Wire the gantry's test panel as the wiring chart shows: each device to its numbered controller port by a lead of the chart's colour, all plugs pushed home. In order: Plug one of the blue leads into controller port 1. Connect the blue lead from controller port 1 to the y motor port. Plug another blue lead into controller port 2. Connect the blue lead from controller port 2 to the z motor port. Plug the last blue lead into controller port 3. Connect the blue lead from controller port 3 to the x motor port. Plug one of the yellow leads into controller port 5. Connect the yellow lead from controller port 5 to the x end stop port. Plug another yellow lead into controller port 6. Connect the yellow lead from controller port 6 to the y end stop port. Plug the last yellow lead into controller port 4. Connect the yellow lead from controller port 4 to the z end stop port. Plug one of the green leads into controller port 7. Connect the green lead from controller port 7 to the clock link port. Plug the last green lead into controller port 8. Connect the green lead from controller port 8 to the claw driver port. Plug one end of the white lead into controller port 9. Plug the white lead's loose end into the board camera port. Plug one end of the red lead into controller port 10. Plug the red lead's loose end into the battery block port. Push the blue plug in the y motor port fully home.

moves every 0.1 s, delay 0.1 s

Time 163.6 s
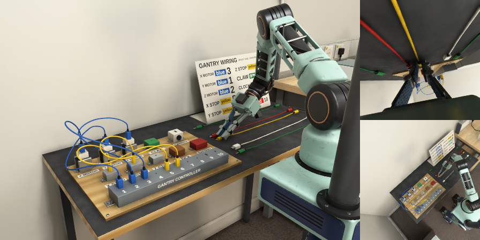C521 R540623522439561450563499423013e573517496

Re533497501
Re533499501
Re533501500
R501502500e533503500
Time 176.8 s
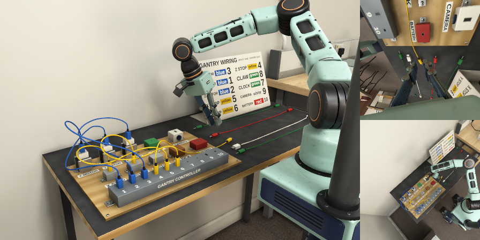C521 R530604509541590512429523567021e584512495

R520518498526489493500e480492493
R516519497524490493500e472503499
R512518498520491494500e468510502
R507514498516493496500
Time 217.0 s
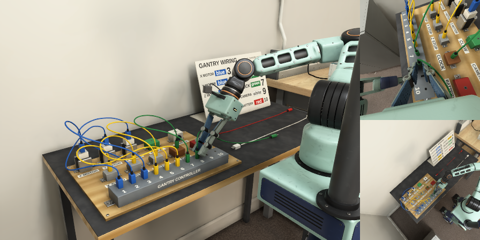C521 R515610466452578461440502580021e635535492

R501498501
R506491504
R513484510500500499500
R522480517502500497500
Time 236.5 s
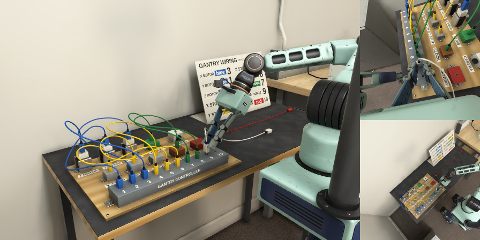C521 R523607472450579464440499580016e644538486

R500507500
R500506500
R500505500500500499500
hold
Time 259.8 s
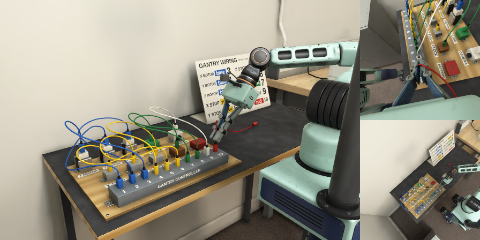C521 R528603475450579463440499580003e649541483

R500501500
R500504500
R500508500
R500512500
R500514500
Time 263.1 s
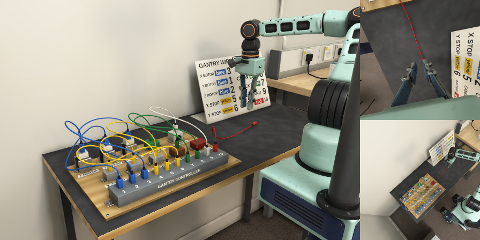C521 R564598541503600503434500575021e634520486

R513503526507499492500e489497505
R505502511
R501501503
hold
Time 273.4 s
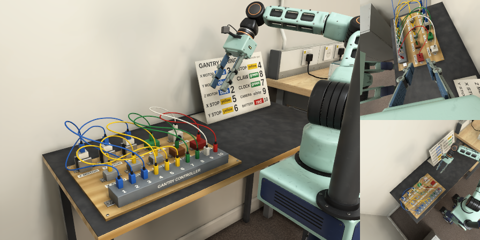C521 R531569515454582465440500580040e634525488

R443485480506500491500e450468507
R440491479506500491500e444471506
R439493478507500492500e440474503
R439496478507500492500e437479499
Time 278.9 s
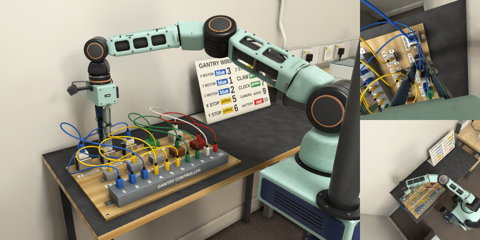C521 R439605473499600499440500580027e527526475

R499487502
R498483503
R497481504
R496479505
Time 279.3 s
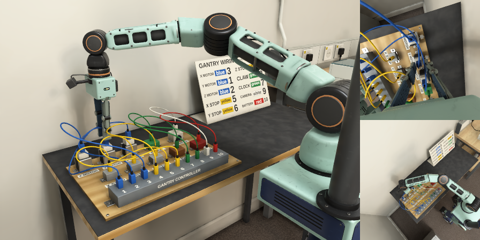C521 R438599474499600499440500580027e527524473

R495479505
R497476504
R499471503500500500523
R503464502e499491494
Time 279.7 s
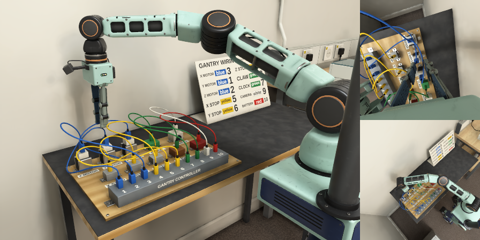C521 R436588476499600498440500580027e525522470

R508458501
R514452502
R518449502
R519452502
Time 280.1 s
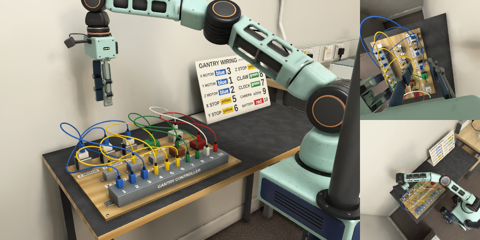C521 R441569477498600499440500580050e527516468

R516459501
R509476500
hold
hold
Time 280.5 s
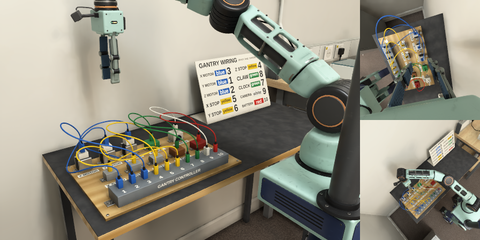C521 R446554477498600499440500580050e531508465

R500501500
hold
hold
hold
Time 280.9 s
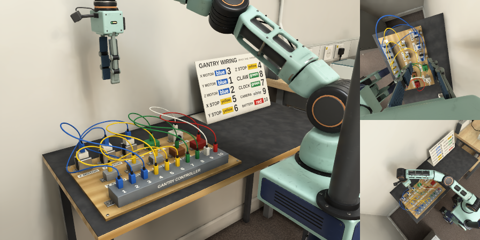C521 R446554477499600499440500580050e531508465

hold
hold
hold
hold
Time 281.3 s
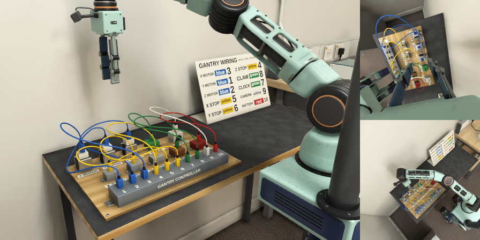C521 R446554477499600499440500580050e531508465

done
